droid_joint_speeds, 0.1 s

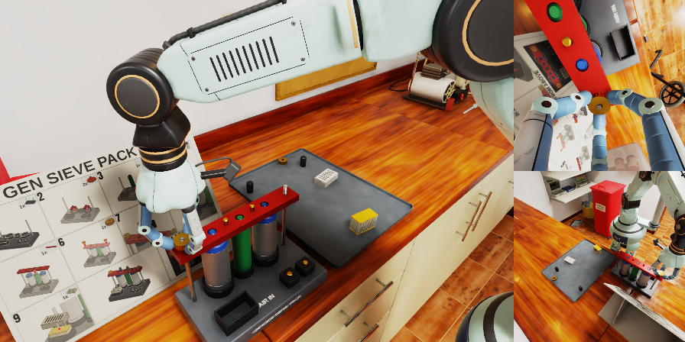R joints -41 35 68 -4 72 -80, 456 386 197, 0 -1 -100, -52 85 0, 24, tips 0 -20 146, 18 10 146, -17 10 146. Torso joints 307. Base. Camera 98 545 570, 62 -56 -55, -68 -73 -2

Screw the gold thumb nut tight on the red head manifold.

[0.01, 0.01, -0.02, 0.00, 0.01, 2.05, 0.94, 0.000, 0.000, 0.000, 0.000, 0.000, 0.000, 0.000, 0.000, 0.000, 0.000, 0.000, 0.000, 0.00]
